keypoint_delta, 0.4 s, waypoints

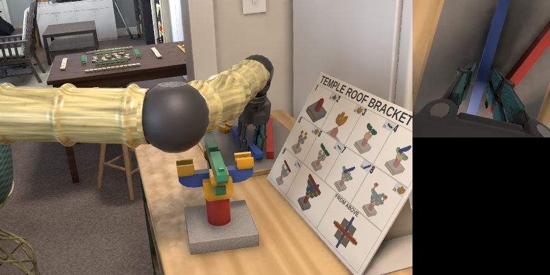R 88 517 1213, -8 96 27, 96 1 27, 33. Camera 560, -3 38 93, 100 7 0

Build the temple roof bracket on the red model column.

R500499500522500505480500493
